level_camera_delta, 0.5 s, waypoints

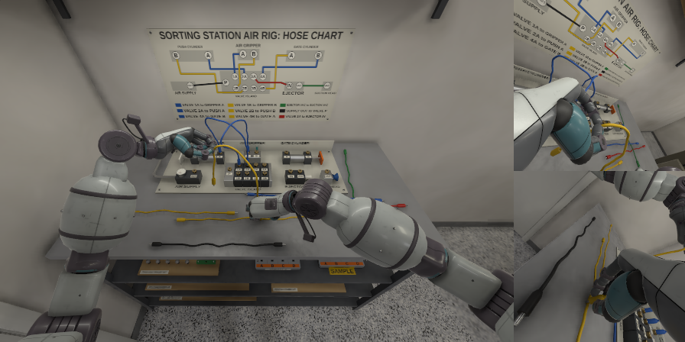R 15 627 407, -9 90 42, -99 -12 5, 3, tips 20 46 153, 35 70 155, 9 69 154. L -130 402 489, 92 33 -19, -14 -17 -98, 0, tips 24 -47 134, 28 -65 136, 9 -56 79. Base. Head 0 45. Camera 665, 0 71 71, 100 0 0

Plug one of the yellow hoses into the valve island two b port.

R500479502500500500497t503514495i497490496m500494497 L500500500500500500500t504478486i505522484m500500500 B500500500
